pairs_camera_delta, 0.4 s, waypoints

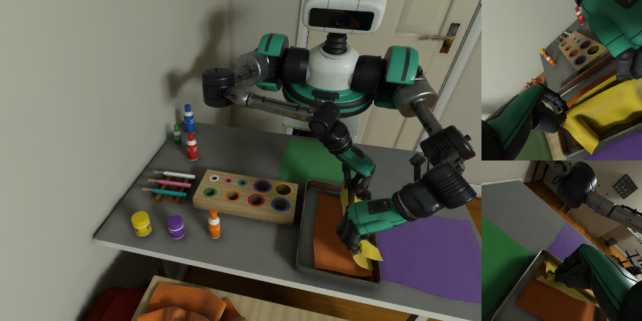R 292 65 795, -2 79 61, 98 15 -16, 0, tips 15 41 126, 21 53 126, 2 48 124, -13 47 122, -28 49 110. L 254 171 657, 0 79 62, 97 14 -17, 0, tips 14 -46 121, 24 -55 125, 5 -59 126, -13 -51 122, -28 -53 109. Base. Camera 630, 1 -79 -61

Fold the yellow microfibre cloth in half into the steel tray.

R: position x=-12 y=+4 z=+8 thumb thumb_x=+6 thumb_y=+45 thumb_z=-25 index index_x=-3 index_y=-27 index_z=-13 middle middle_x=+2 middle_y=-9 middle_z=-5 little little_x=+0 little_y=+0 little_z=+0 | L: position x=-12 y=+5 z=+6 thumb thumb_x=+6 thumb_y=-29 thumb_z=-17 index index_x=-5 index_y=+20 index_z=-10 middle middle_x=+0 middle_y=+13 middle_z=-6 ring ring_x=+0 ring_y=+0 ring_z=+0 little little_x=+0 little_y=+0 little_z=+0 | base forward=+0 left=+0 turn_left=+0.0
